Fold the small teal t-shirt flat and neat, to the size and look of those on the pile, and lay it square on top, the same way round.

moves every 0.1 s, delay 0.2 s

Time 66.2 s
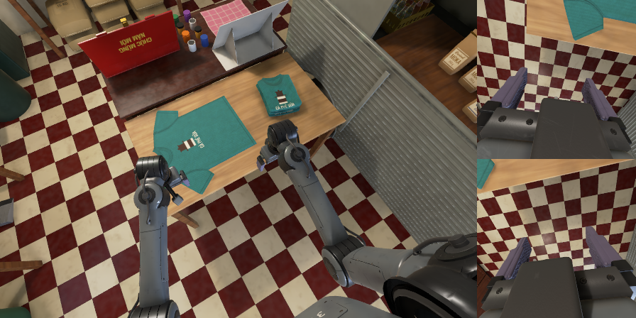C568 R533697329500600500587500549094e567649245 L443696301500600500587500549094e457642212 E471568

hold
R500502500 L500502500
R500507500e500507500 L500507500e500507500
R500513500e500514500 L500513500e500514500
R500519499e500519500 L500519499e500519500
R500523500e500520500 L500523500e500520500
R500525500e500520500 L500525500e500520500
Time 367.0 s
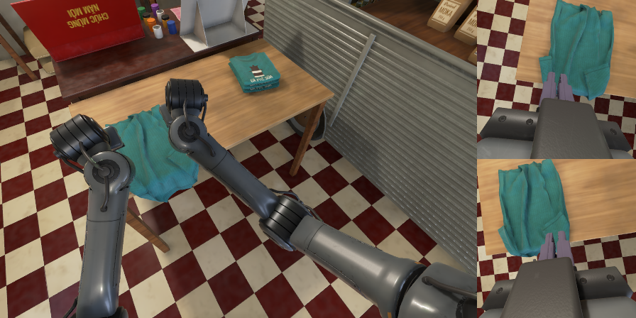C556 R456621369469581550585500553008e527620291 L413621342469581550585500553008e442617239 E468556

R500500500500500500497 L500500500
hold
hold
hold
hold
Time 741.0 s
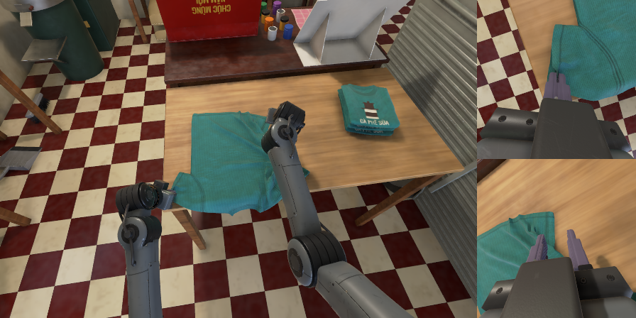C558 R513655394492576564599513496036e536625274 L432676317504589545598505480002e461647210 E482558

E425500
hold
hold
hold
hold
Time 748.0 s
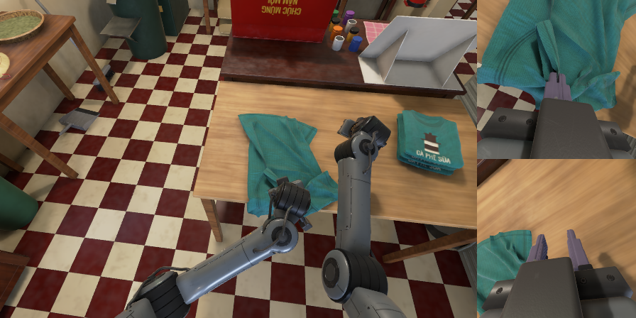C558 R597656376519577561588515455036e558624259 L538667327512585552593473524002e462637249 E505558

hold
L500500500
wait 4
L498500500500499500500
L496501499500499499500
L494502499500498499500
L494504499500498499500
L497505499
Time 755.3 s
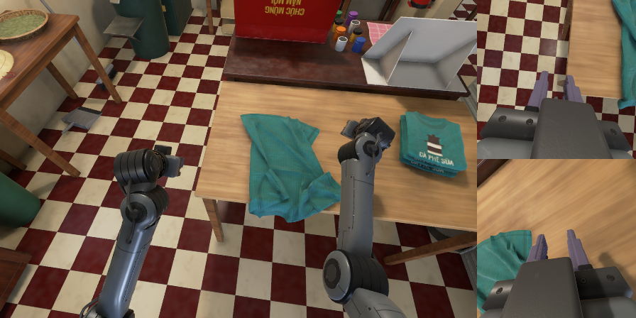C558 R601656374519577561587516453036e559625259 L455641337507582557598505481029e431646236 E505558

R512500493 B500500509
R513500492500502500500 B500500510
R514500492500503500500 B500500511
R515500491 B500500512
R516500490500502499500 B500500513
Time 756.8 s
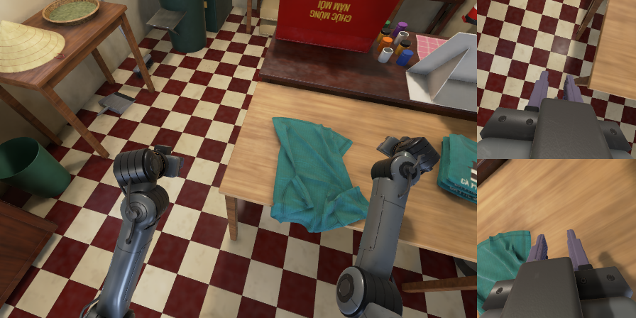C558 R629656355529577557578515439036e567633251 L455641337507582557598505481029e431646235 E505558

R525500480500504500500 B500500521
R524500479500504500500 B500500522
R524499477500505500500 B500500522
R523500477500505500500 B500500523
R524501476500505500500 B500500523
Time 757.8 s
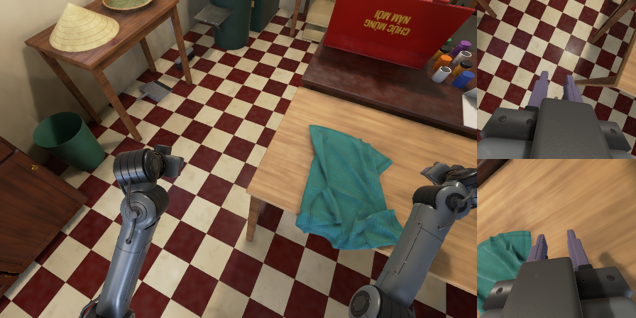C558 R655656330539577551566516427036e573638241 L455641337507582557598505481029e431646235 E505558

R523500472500505500500 B500500524
R522500471500505500500 B500500524
R521500471500505500500 B500500524
R520500471500505500500 B500500525
R519500471500504500500 B501500525
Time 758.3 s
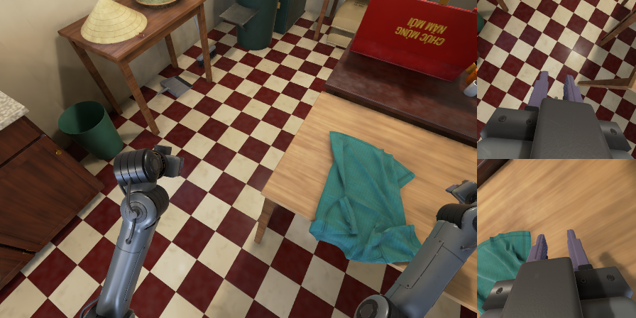C558 R668656314543577548559516421036e576640237 L455641337507582557598505481029e431646235 E505558

R519500471500505500500 B501500524
R519500471499505500500 B500500523
R518500470499505500500 B500500523
R517500470500505500500 B500500523
R515500471500504500500 B500500523
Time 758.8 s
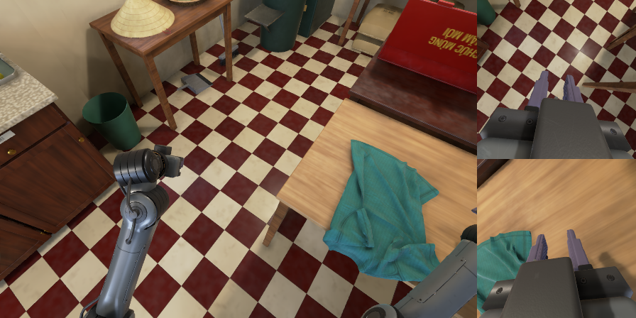C558 R678656298548577543551515416036e578642233 L455641337507582557598505481029e431647235 E505558

R515500472500504500500 B500500522
R515501471500505500500 B500500522
R514500472500505500500 B500500521
R512500473500504500500 B500500521
R511500473500504500500 B500500520
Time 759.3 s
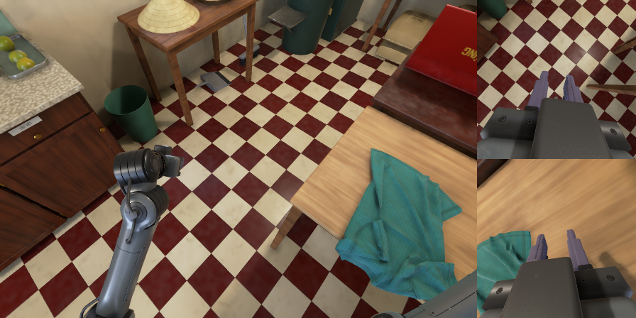C558 R687656281551577539544516411036e580642230 L455641337507582557598505481029e431646235 E505558

R511500474500504500500 B500500520
R511500474500504500500 B500500519
R510500476500504500500 B500500518
R509500477500503499500 B500501517
R508500477500503499500 B500501516
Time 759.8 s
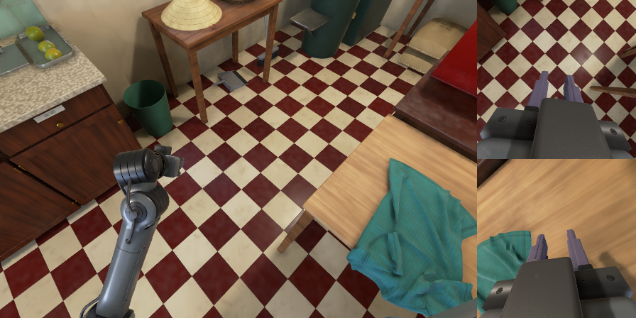C558 R693656266554577535537516408036e581643229 L455641337507582557598505481029e431646235 E505558

R506500478500504500500 B500500516
R507500479 B500500515
R508499481500503500500 B500500514
R506499483500503500500 B500500513
R504500483499503500500 B500500512
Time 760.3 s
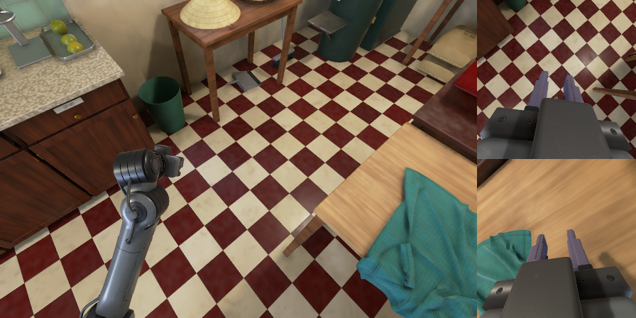C558 R697656254556576532532516406036e582643228 L455641337507582557598505481029e431646235 E505558

R504501484 B500500511
R504501486500502500500 L500500500 B500500510
R503500488 B500500509
R503500489500502500500 B500500508
R503500490 B500500507
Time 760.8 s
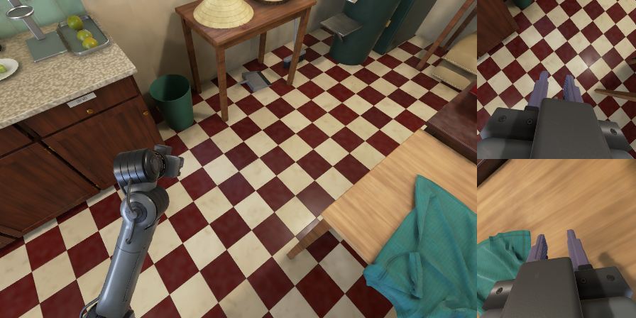C558 R700656246558576529527515405036e583643226 L455641337507582557598505481029e431646236 E505558

R502500492500501500500 B500500506
R501500494 B500500504
R501500495500501500500 B500500503
R501500496 B500500503
hold
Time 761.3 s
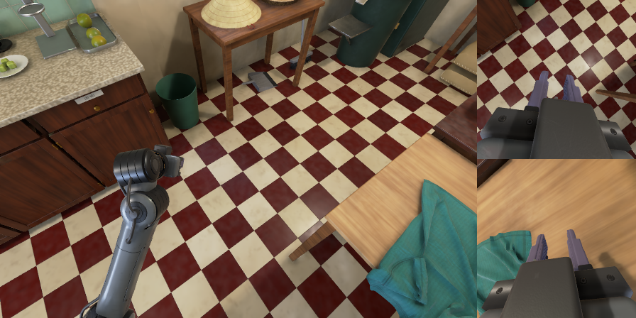C558 R701656241558576528525515404036e584643226 L455641337507582557598505481029e431646236 E505558

hold
hold
E495500
E476500
E445500
E411500
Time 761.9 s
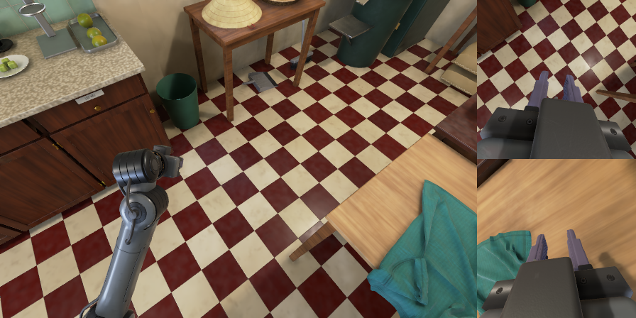C558 R701656246558576529527515405036e584643228 L451641336505582557599505484029e431646234 E503558

E384500
E368500
E365500
E377500
E401500
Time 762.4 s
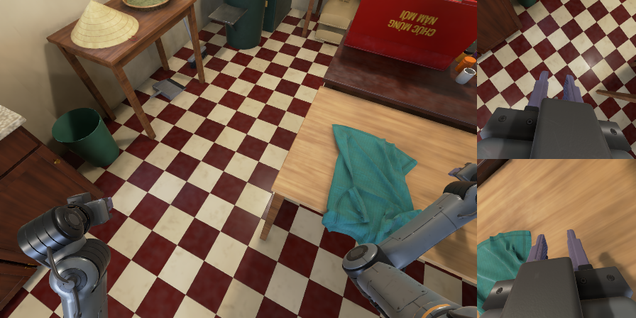C558 R657656357531576557576515437036e572643276 L401641289472582550590505543029e442646194 E469558

E436500
hold
hold
hold
hold
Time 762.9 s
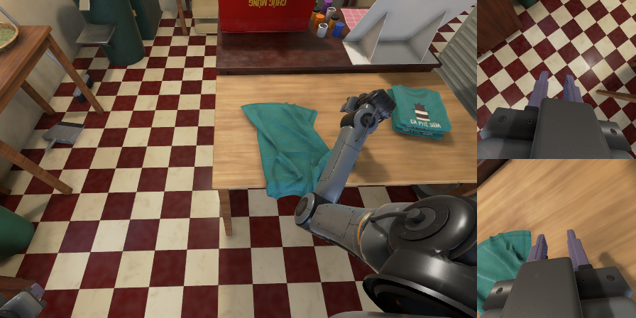C558 R604656404509576564594515468036e552643298 L388641250456582537569505572029e460646175 E448558

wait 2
R497501502499500500500
R493501505497500500500
R489502508495501501500
R486503510494501501500
R482505512492500501500
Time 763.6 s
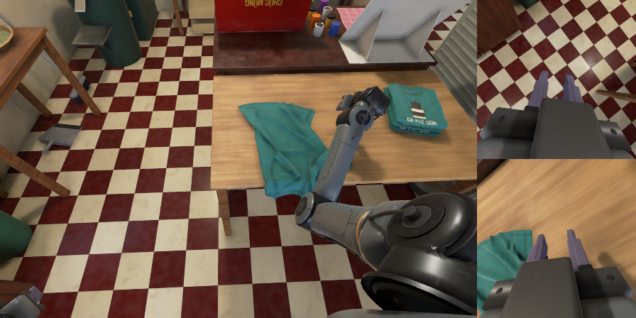C558 R601656406509578561594515468036e556643299 L388641250456582537569505572029e460646175 E448558

R478507514490501502497
R478508515489501502500
R479508514489501502500
R480508512489501502500
R482508510489500502500
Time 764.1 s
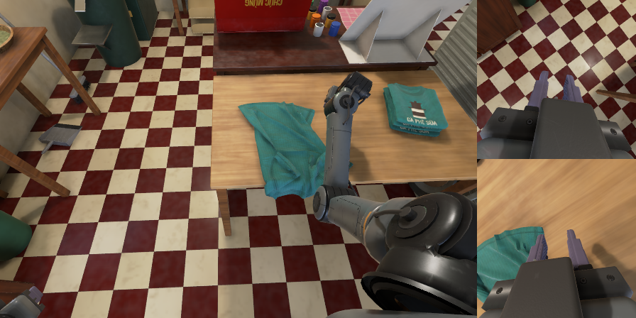C558 R590660413508588546593511464036e567639307 L388641250456582537569505572029e460646175 E448558

R484509509489501502500
R486510508489501502500
R488510506489501502500
R490510504489501502497
R493510503489500501500
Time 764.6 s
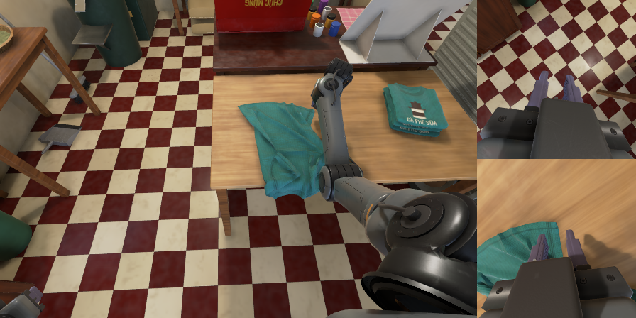C558 R581665418505596526592506460033e568629319 L388641250456582537569505572029e460646175 E448558

R495510501490500501500
R497510500492501501500
R498511499495501501500
R500512499497500501500
R500513500
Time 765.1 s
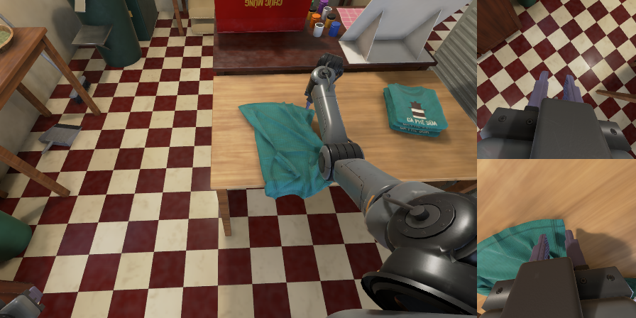C558 R578671419503600508591500458030e567621327 L388641250456582537569505572029e460646175 E448558

R500512500
R499510500
R500507500
R500505500
R500502501501500500497
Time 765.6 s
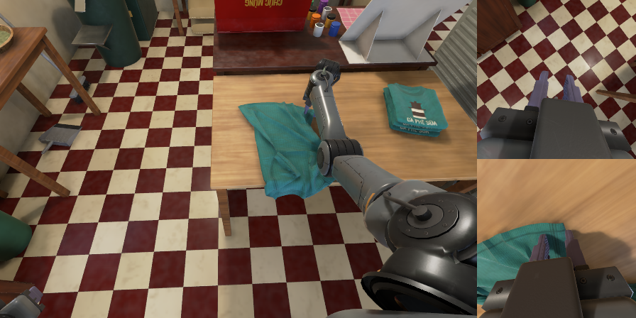C558 R578677419503600506591500458030e566621328 L388641250456582537569505572029e460646175 E448558

R500501500501500500509
hold
R500501500500500500497
hold
hold
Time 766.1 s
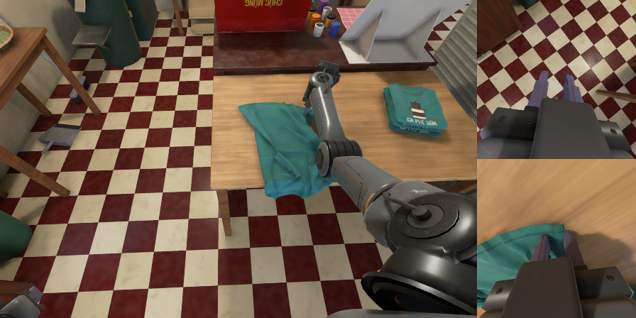C558 R578678419502600507591501458027e565621327 L388641250456582537569505572029e460646175 E448558

hold
hold
hold
R500501499500500499497
hold
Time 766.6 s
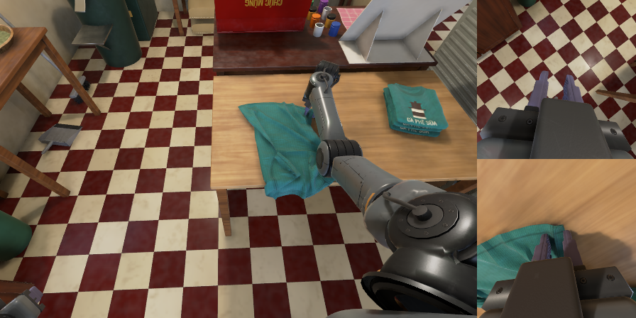C558 R578678419502600507591501458024e565621327 L388641250456582537569505572029e460646175 E448558

hold
R501501499499500500497
hold
hold
R500501500500500500497
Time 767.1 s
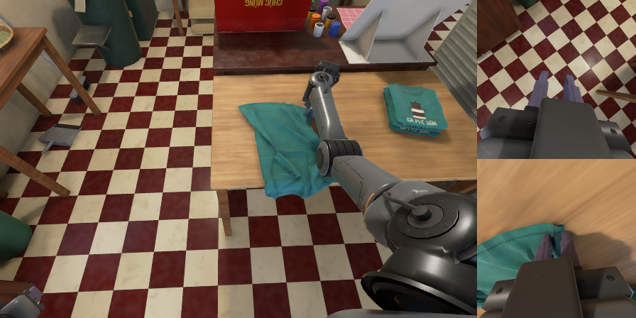C558 R578678419503600506591500458018e566621328 L388641250456582537569505572029e460646175 E448558

hold
hold
R500501499500500500497
hold
hold
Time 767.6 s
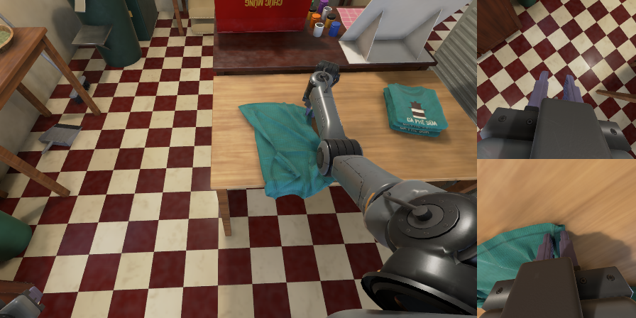C558 R578678419503600506591500458012e565621328 L388641250456582537569505572029e460646175 E448558

R500501500500500500494
R500501500500500500494
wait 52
R501499500501499499500
R502496501
R502493504502498499500
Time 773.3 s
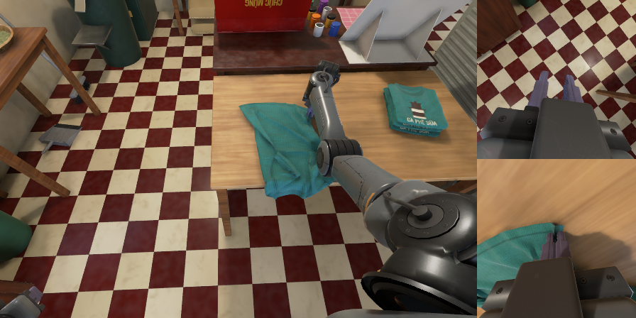C558 R578678419503600506591500458005e566621327 L388641250456582537569505572029e460646175 E448558

R503490506503496499500
R504490507503496499500
R505491508503496499500
R504492509503496499500
R504494509504496499500
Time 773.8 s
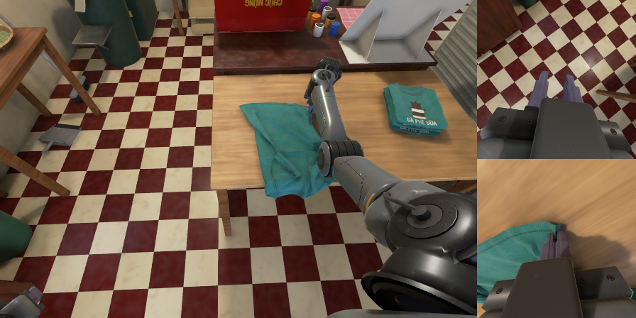C558 R579674422504599511593500464005e567621328 L388641250456582537569505572029e460646175 E448558

R504496509504494499500
R504497510504493498500
R504497511505493498500
R504497512505492499500
R504497512504493499500
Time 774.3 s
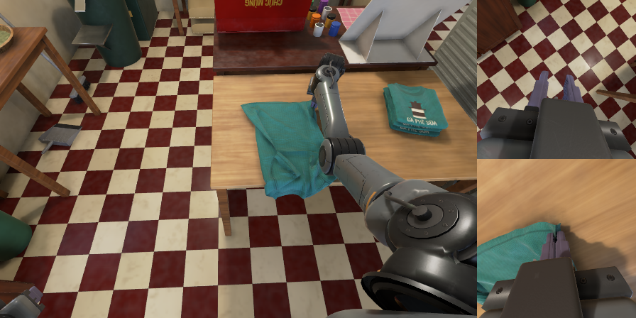C558 R582671428505598519597500474005e567620328 L388641250456582537569505572029e460646175 E448558

R503498512504494498500
R503499510504495499500
R502500506503497499500
R501500503501498499500
R500500501500499500500
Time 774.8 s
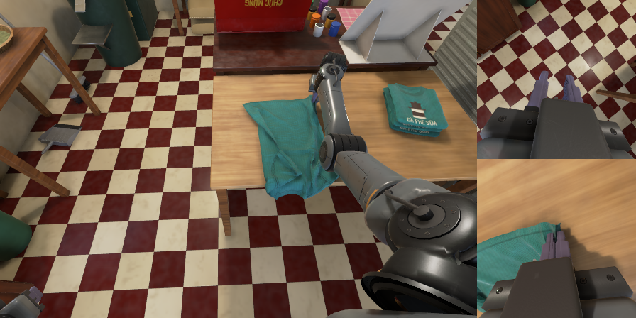C558 R583670433505596527599499486005e567618330 L388641250456582537569505572029e460646175 E448558

hold
hold
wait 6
R501501500
R502503501501499500500
R503505502501498500500
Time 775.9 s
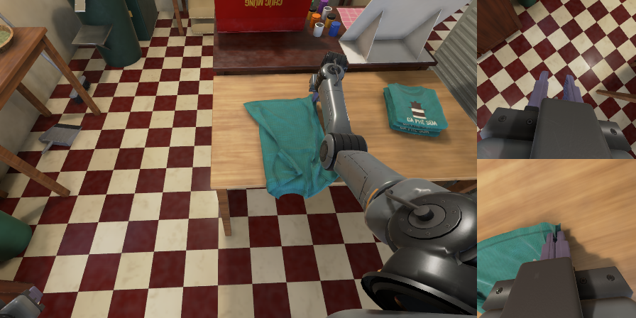C558 R584670434505596527599499487005e567618330 L388641250456582537569505572029e460646175 E448558

R503506502501497500500
R503506503501497499500
R503506502501497499500
R503506502501497500500
R503507502501497500500
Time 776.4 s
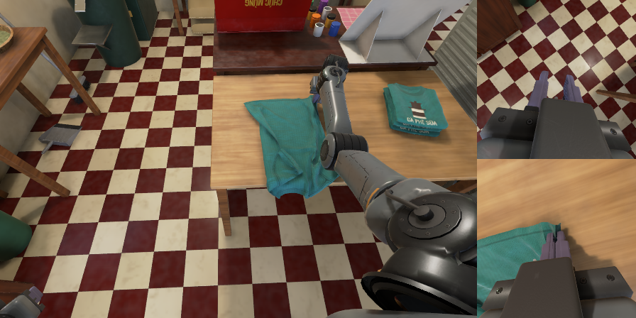C558 R585673435504596529600499491005e568618330 L388641250456582537569505572029e460646175 E448558

R503505502
R502503502501499500508
R503501502
R504500500500500500517
R505498500
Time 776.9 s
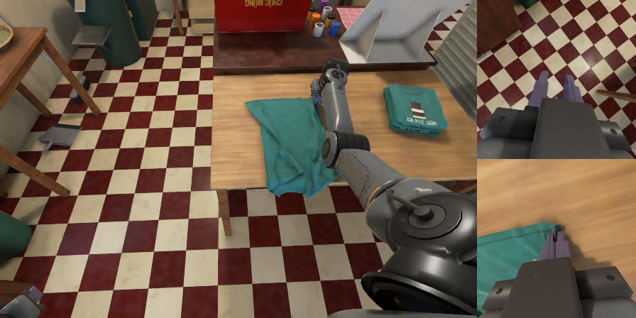C558 R586676436503595531600499495005e569617330 L388641250456582537569505572029e460646175 E448558

R505498500500500500512
R505498500
R505499500
R504499500
R504499500
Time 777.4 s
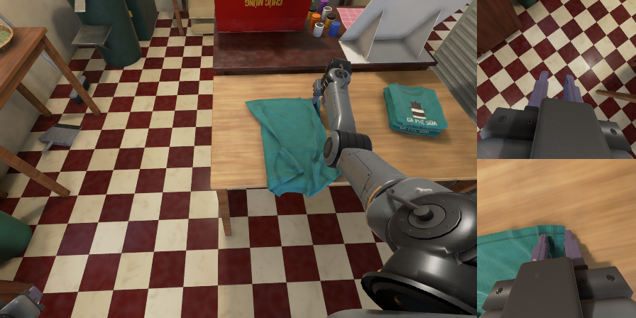C558 R589675436503595531600499495028e570617331 L388641250456582537569505572029e460646175 E448558

hold
hold
hold
hold
hold
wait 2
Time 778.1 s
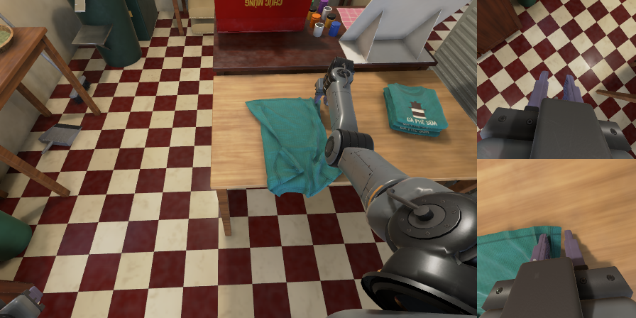C558 R590674436503595531600499495028e570616331 L388641250456582537569505572029e460646175 E448558

R500498500
R500495500
R501492500
R502490499501500499500
R502488497
R502487495500501500500
R504485493
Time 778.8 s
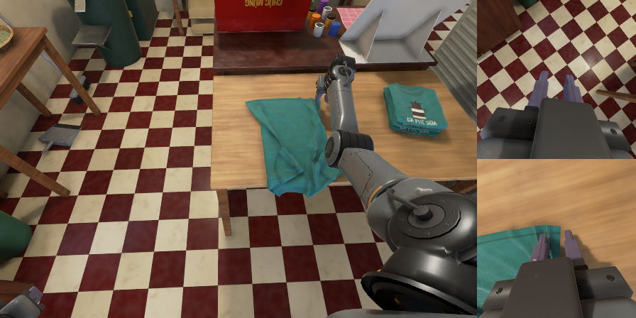C558 R591671436503595531600498495028e570618329 L388641250456582537569505572029e460646175 E448558

R504485492501501500500
R504487489501503500500
R505490486501504500500
R506491482501505500500
R506491478501507500500
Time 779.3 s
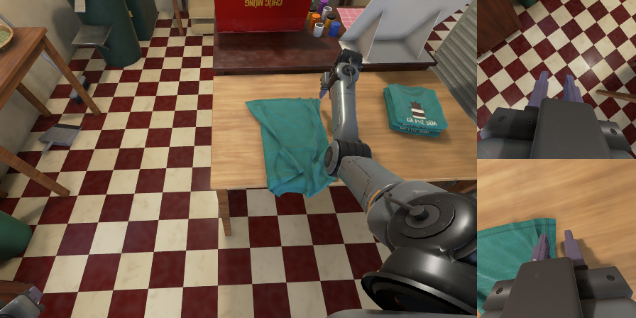C558 R593663431505594532600498491028e571624325 L388641250456582537569505572029e460646175 E448558

R507491474501507500500
R507492470501507500500
R507493468501507500500
R507493466501507500500
R507494465501507500500
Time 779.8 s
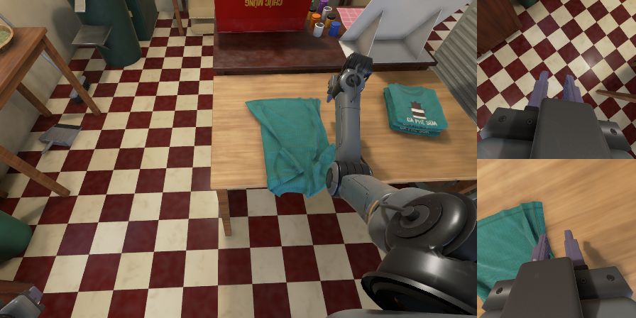C558 R597658416509593534598499478028e574634312 L388641250456582537569505572029e460646175 E448558

R506496467500507500500
R504498480
R501499494
hold
R501499491500502500500e498505490
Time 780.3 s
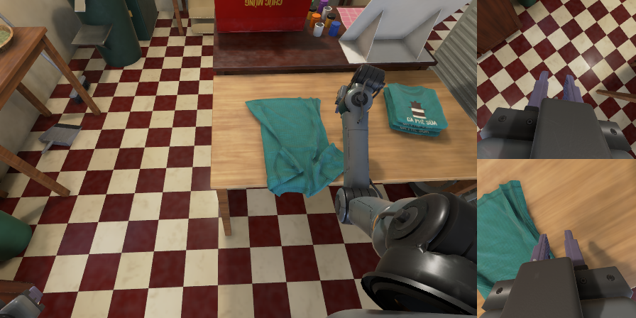C558 R600655401512593534595499468028e579640302 L388641250456582537569505572029e460646175 E448558

R503499476501505501500e502510478
R504500468501507501500e507511474
R502500470501508501500
R501500472501509501500
R500501473500509501500
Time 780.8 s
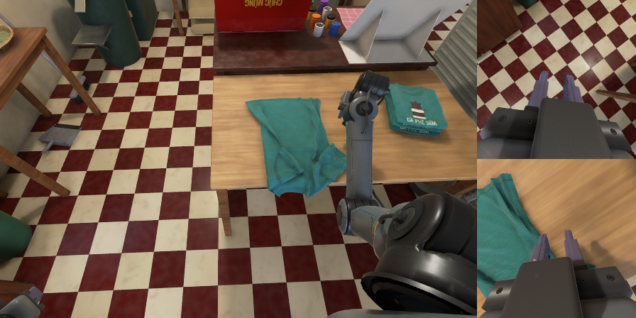C558 R601655391514593534592500461028e581644292 L388641250456582537569505572029e460646175 E448558

R499502473500509501500
R499503473500509501500
R498503475500508501500
R498503479501507501503
R498503483501506501500
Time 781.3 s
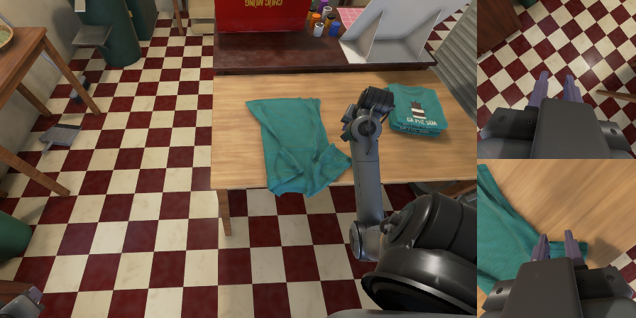C558 R600655376518593533584503445028e587646278 L388641250456582537569505572029e460646175 E448558

R498503486500505501500
R498502489500504501500
R498502492500503501500
R499501496
R500500499
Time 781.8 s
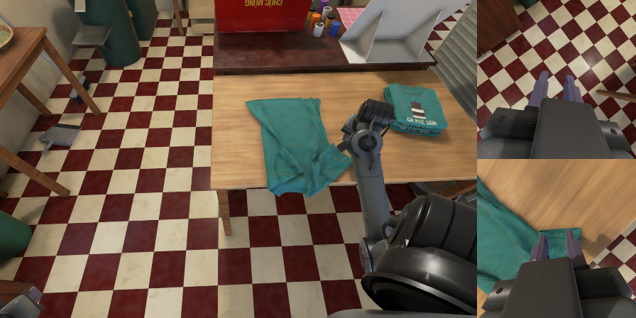C558 R599657367520593532578505437031e590647271 L388641250456582537569505572029e460646175 E448558

hold
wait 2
L500499500
L500497500
Re498495498 L500495500e501494500
R500501500e497492496 L500493500e502491500
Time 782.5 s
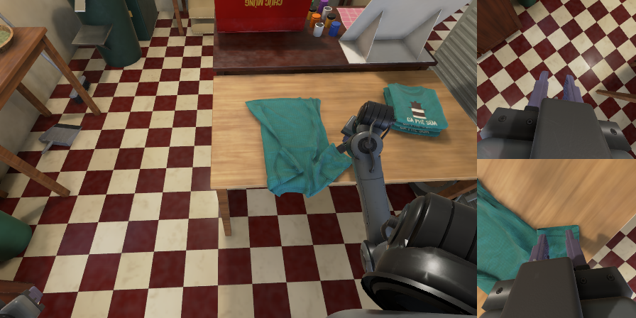C558 R599657367520593532577505437031e590647270 L388640250456582537569505572029e460646175 E448558

Re495491495 L500491500e501489500
Re494490495 L500489500e500488500
Re494488495 L500486500e500486500
Re493487494 L500484500e501484500
Re491485494 L500483500e501483500
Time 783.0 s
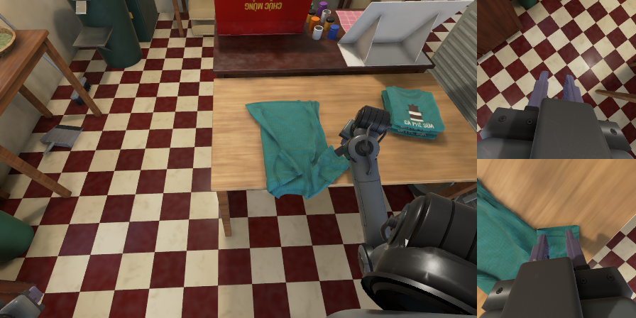C558 R599663367520593532577505437031e588647268 L388641250456582537569505572029e460646175 E448558

Re490484494 L500482500e501481500
Re489483494 L500481500e500480500
Re489483494 L500479500e500480500
Re489483495 L500479500e499480500
Re489483496 L500479500e499480500
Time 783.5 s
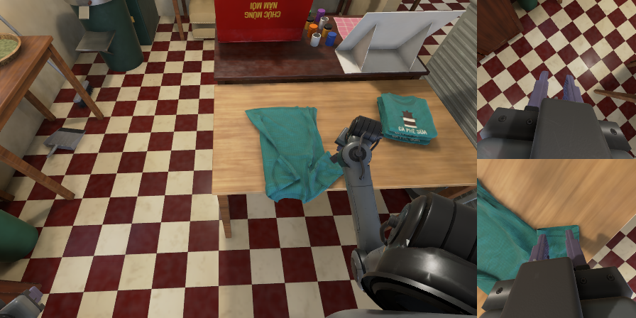C558 R599673367520593532577505437031e582648265 L388641250456582537569505572029e460645175 E448558

Re489483496 L500479500e499480500
Re488483496 L500478500e499480501
Re489482497 L500479500e500481500
Re489482498 L500480500e500480500
Re488482499 L500482500e500480500
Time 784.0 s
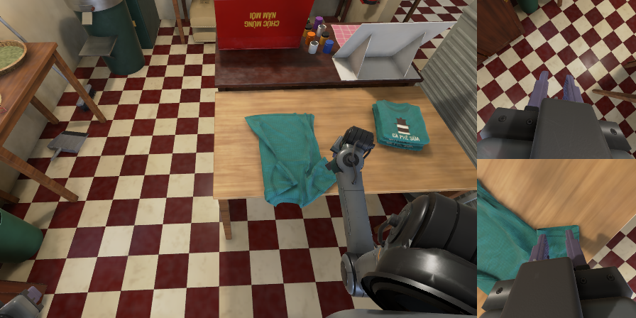C558 R599684367520593531577505437031e576649263 L388639250456582537569505572029e459645175 E448558

Re489482499 L500483500e501481500
Re490482499 L500485500e503482500
R500499500e491483500 L500486500e503483500
Re493486500 L500488500e501486500
Re495490500 L500490500e500490500
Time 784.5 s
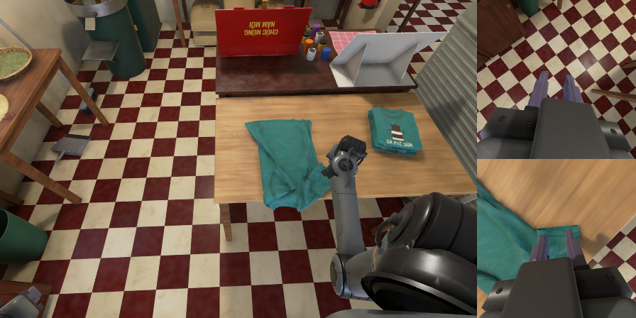C558 R599695367520593531577505437031e569650263 L388640250456582537569505572029e460646175 E448558

L500492500e499493500
L500494500e499495500
L500496500e500497500
hold
hold
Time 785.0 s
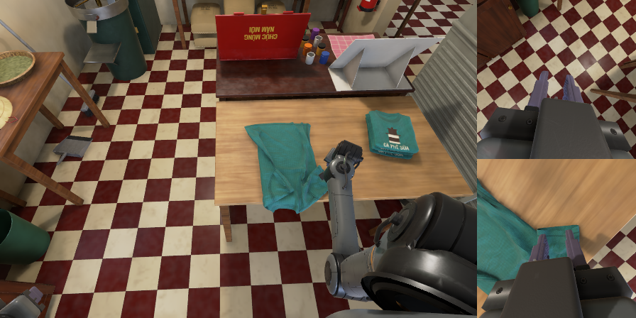C558 R599699367520593532577505437031e567651262 L388641250456582537569505572029e460646175 E448558

R500499500500498500500
R501499500500496500500
R502499500499494500500
R502500500499492499500
R502501500499489499500
